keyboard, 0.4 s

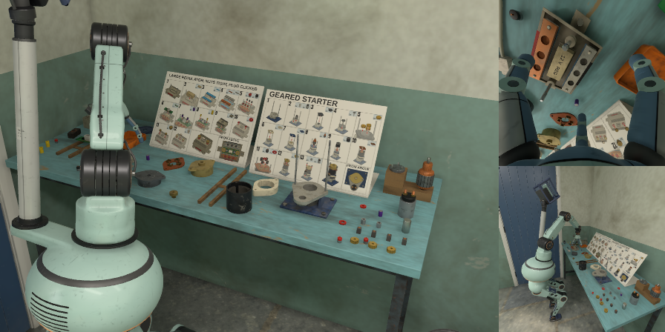R -468 707 1643, 0 100 -1, 41 1 91, 142, tips 0 -82 146, 71 41 146, -71 41 147. Base. Camera 783, 1 44 90, 100 -1 0

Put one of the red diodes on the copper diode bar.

> d44 r30 s33
